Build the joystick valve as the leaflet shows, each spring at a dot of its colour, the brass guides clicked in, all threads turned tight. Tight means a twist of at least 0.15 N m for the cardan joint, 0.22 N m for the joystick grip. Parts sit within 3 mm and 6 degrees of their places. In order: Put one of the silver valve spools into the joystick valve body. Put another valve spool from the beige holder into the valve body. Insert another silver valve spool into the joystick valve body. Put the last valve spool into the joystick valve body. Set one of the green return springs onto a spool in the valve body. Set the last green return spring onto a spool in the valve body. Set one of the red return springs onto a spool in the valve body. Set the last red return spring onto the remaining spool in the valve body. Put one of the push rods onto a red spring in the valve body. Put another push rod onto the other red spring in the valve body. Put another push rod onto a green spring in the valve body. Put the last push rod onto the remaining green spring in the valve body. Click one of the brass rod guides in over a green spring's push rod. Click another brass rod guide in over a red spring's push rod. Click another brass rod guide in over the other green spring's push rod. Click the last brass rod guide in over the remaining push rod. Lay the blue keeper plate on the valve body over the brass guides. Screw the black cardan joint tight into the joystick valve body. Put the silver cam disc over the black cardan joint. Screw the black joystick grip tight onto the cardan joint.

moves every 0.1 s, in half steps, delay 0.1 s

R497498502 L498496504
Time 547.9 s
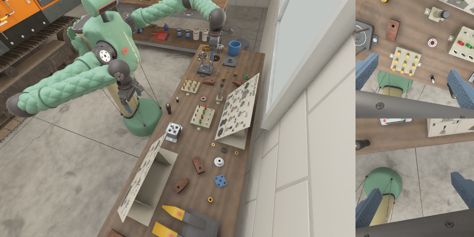C555 R431659383500600500474500403110e308630367 L543659478500600500474500403110e508622599

B500499500
B501496499
B501491498
B502486497
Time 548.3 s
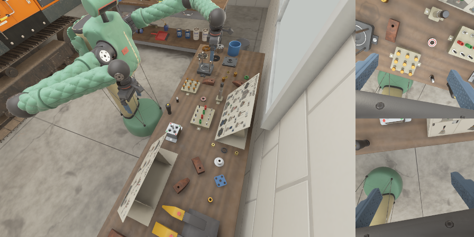C555 R431659382500600500474500403110e308630366 L543659477500600500474500403110e508622599

B502481497
B503477496
B504473495
B504469493
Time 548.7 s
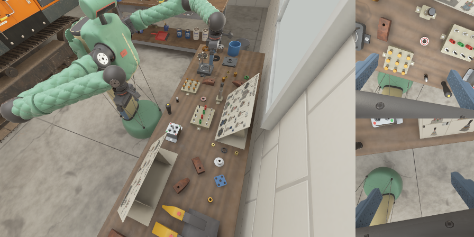C555 R428659373500600501473500404110e305630359 L541659467500600500473500404110e507622589

R496496505 L499498506 B505465493
B505462493
B505458492
B505455491
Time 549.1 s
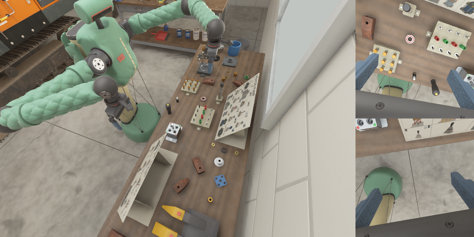C555 R423659359500600500471500404110e300630346 L538659451500600500472500404110e506622573

B506453490
B507451490
B507450490
B506448490
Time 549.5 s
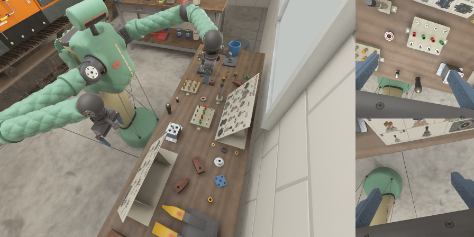C555 R414659335500600501468500405110e292630329 L532659424500600500469500405110e504622550

B506447489
B507446489
B507448489
B507446489
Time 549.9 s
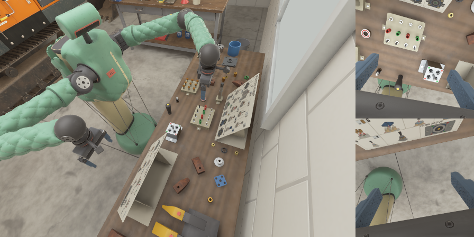C555 R404659312500600500466500406110e282630309 L524659397500600500466500406110e501622524

B507449490
B507450490
B506451490
B506453491
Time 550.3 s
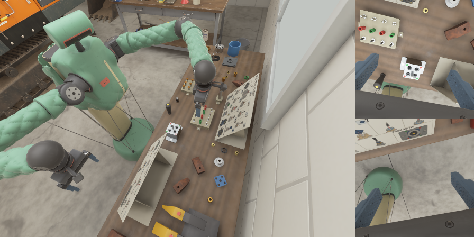C555 R395659290500600500463500407110e272630290 L517660371500600500463500407110e497622499

B505457492
B505459492
B505462492
B505466493
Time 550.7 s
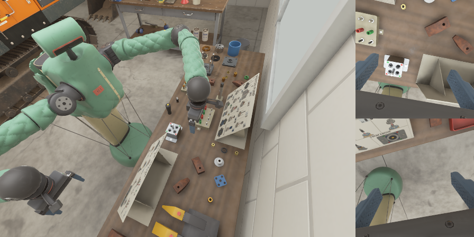C555 R386659271500600501461500408110e263630274 L510659349500600500461500408110e493622477

B504469494
B503474495
L498496504 B503478496
B502483497
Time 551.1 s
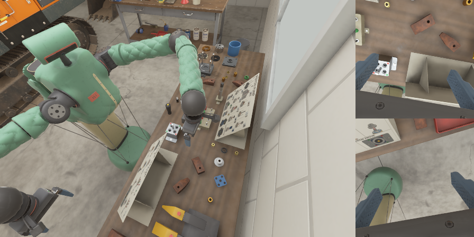C555 R380659259500600501459500409110e256630263 L506660336500600500459500409110e490622462

B502487497
B501493498
R498496504
hold
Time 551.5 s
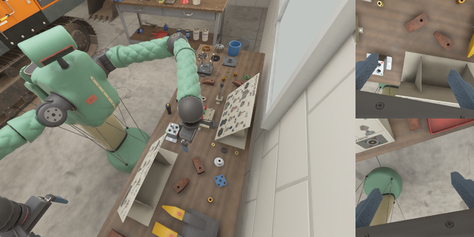C555 R377659253500600501459500409110e253630258 L503659329500600500459500409110e489622455

hold
hold
hold
hold
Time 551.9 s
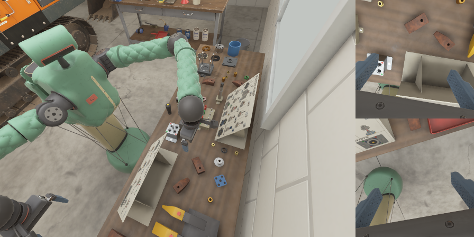C555 R377659254500600500459500409110e253630258 L503659329500600500459500409110e489622455

hold
hold
L500500508500502500460
L500514527500508500460
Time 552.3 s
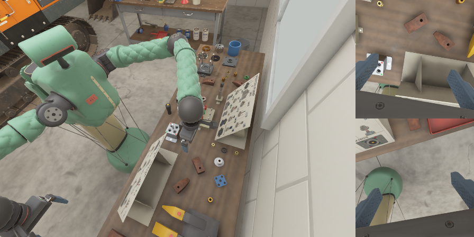C555 R377659254500600500459500409110e253630258 L503660329500600500459500409110e489622454

L502534550500514500460
L505550571499520501460
L508560585499524501460e522540569
L506562589500524500477
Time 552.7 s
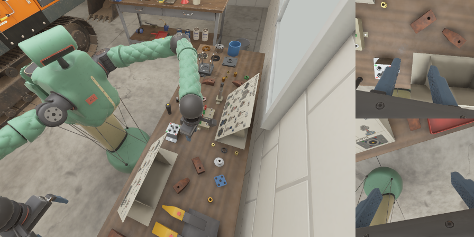C555 R377659254500600501459500409110e253630258 L504668339500600500449500414034e492627463

L505562588500526500500
L505562585500526500500
L506564587500526500500
L506566589500526500500e508542574
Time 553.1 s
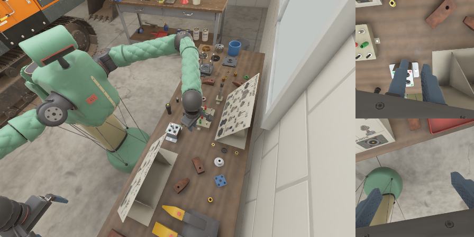C555 R377659254500600500459500409110e253630258 L505681357500600500434500425022e495635481

R497498503 L506564587500524500500e504538570
L506564589500526500500e501540572
L508564588500526500500e498542572
L509564590501526501500
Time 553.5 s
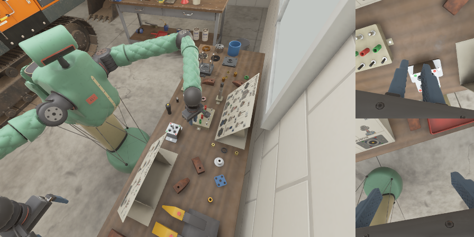C555 R377659254500600500459500409110e253630258 L507695374500600499421500438022e496642499

L506562587501526501500
L506564587500526500500
L506564584500524500500
L504558564500518500500e491530543
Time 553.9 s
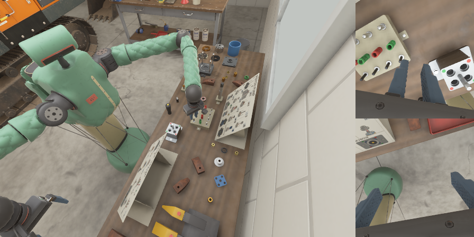C555 R377659254500600501459500409110e253630258 L509709392500600500411500454022e494650516

L501552540500510500500e495520524
L499532517e500514503
L500512506500502500500
hold
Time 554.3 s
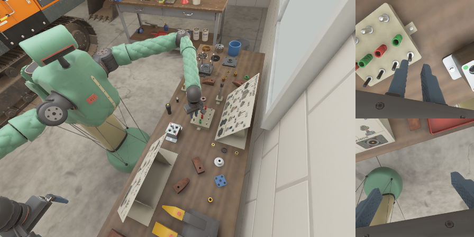C555 R377659254500600501459500409110e253631258 L509718399500600500408500460022e492655524

L498496504500500500500
hold
hold
hold
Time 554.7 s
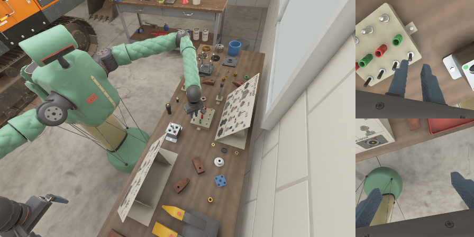C555 R377659254500600500459500409110e253630258 L509718399500600500408500460022e492655525

L498494504
hold
hold
hold
L502504514
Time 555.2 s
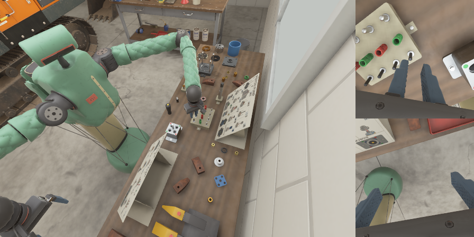C555 R377659254500600500459500409110e253630258 L509717399500600500408500460022e492655525

L503512524
L503530521
L498544510
L498556504
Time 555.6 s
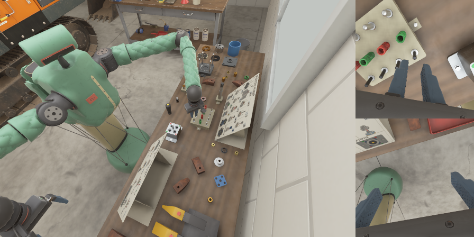C555 R377659254500600500459500409110e253630258 L510722402500600500408500460022e492656527

L499554501
L500540503e505514487
L499522501e503508489
L498508504
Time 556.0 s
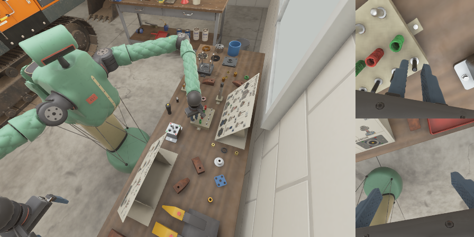C555 R377659254500600501459500409110e253630258 L510732402500600500408500460022e492661527

L497502503
hold
L499498501500500500478
L500498503
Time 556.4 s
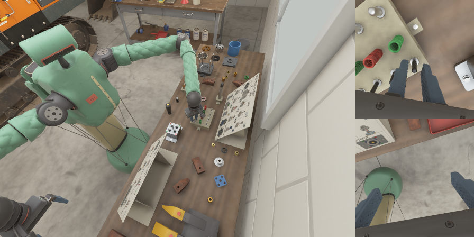C555 R377659254500600500459500409110e253630258 L510732402500600500408500460022e492661527

hold
hold
L500494503
L500480503
L499464501
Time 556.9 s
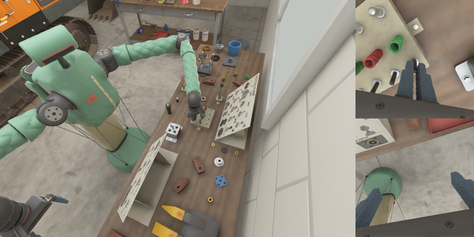C555 R377659254500600500459500409110e253630258 L510732402500600500408500460006e492661527

L499448501
L496438501
L485434492e503470486
L467440479
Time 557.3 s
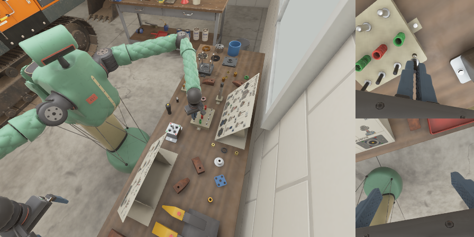C555 R377659254500600500459500409110e253630258 L510723402500600500408500460006e492658527

L442454458
L423468443
L411476435
L409478437e516486426
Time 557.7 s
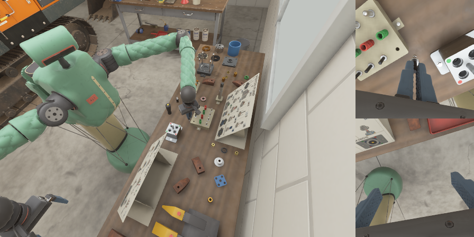C555 R377659254500600500459500409110e253631258 L499714394500600500408500460006e493653520

L413478438
L419480444
L438498459
L460514474
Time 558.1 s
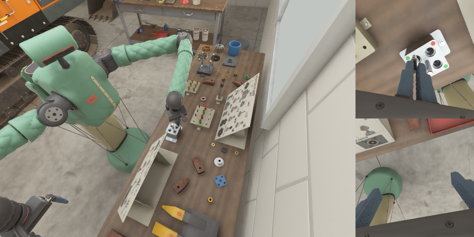C555 R377659254500600500459500409110e253631258 L482710381500600500408500460006e496650507

L483516491
hold
hold
hold
